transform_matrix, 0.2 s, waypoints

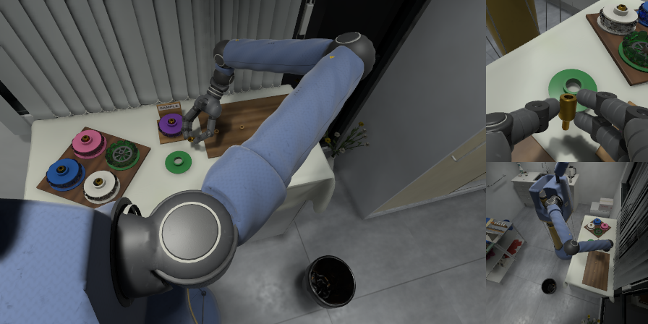R 612 -237 1004, -51 51 -69, 71 71 1, 17, tips 0 -19 177, 15 20 178, -15 20 178. Base. Camera -48 -267 1908, 50 -14 -86, -16 -99 7
matrix: -0.491 0.706 -0.511 0.612 0.483 0.708 0.515 -0.237 0.725 0.006 -0.689 1.004; gripper: 0.017; thumb: 0.000 -0.019 0.177; index: 0.015 0.020 0.178; middle: -0.015 0.020 0.178
base: 0.000 0.000 0.000

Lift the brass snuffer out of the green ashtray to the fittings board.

matrix: -0.186 0.934 -0.306 0.647 0.461 0.358 0.812 -0.284 0.868 0.010 -0.497 1.000; gripper: 0.002; thumb: 0.000 -0.013 0.174; index: 0.015 0.015 0.177; middle: -0.015 0.015 0.177
